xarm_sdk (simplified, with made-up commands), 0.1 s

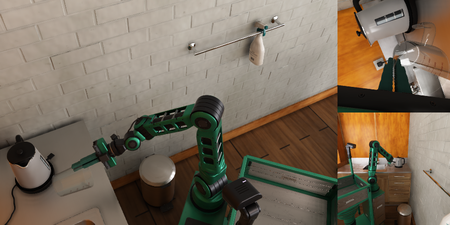R 828 132 179, 76 58 -29, -50 23 -84, 5. Camera 223 696 1442, 20 -60 -77, -95 -32 1
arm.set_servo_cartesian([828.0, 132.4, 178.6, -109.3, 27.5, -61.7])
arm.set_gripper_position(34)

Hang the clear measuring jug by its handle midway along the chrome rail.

arm.set_servo_cartesian([824.8, 127.7, 182.3, -110.8, 26.6, -60.9])
arm.set_gripper_position(26)
